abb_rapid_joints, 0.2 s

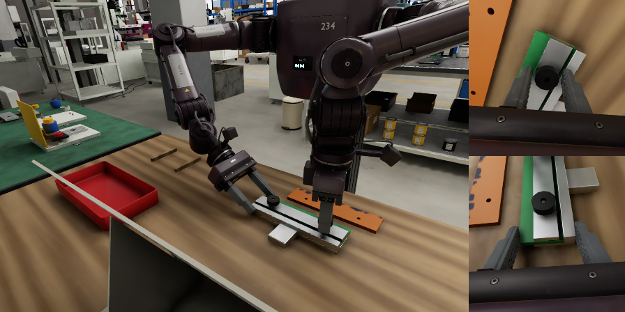R joints 92 35 -126 100 -3 19 -108, 469 51 870, 1 83 -55, 100 -1 0, 64. L joints 108 44 -117 105 -73 8 78, 470 206 892, 0 0 -100, 95 32 0, 35. Torso joints 697. Base. Camera 894 366 1240, -67 -60 -43, -65 76 -5
T_ROB_R: MoveAbsJ [92.2,35.0,-126.1,100.2,-2.7,18.9,-108.4], vmax, fine, tool0;
T_ROB_R: g_MoveTo 64.1;
T_ROB_L: MoveAbsJ [107.6,43.8,-116.9,105.2,-72.6,8.3,78.2], vmax, fine, tool0;
T_ROB_L: g_MoveTo 35.2;
Set_torso [697.0];
Set_base [0.0,0.0,0.0];

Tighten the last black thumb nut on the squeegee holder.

T_ROB_R: MoveAbsJ [92.3,35.0,-126.1,100.2,-2.8,19.0,-108.3], vmax, fine, tool0;
T_ROB_R: g_MoveTo 47.6;
T_ROB_L: MoveAbsJ [107.0,44.2,-116.1,105.1,-73.1,8.0,104.9], vmax, fine, tool0;
Set_base [0.1,0.0,0.0];
